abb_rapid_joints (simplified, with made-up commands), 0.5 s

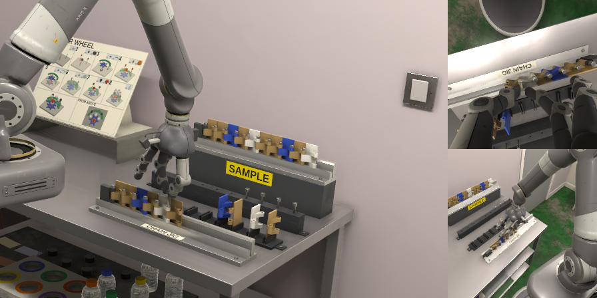R joints 23 27 21 124 -17 34 -91, 501 -6 126, 2 10 -99, 8 99 10, 6, tips 0 -15 175, 30 101 174, 0 14 178, -30 98 175. Torso joints 864. Base. Camera -623 -1369 775, 66 69 -29, 74 -67 8
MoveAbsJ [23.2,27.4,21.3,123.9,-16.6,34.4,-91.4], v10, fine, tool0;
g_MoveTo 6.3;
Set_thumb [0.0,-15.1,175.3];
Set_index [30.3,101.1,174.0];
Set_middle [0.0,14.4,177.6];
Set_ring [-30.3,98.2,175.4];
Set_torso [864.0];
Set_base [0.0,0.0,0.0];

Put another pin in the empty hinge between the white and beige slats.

MoveAbsJ [27.5,26.3,24.1,124.0,-14.2,36.0,-95.9], v40, fine, tool0;
g_MoveTo 15.7;
Set_thumb [0.0,-19.3,175.3];
Set_index [30.3,101.0,174.1];
Set_middle [0.0,19.4,177.8];
Set_ring [-30.3,98.1,175.5];
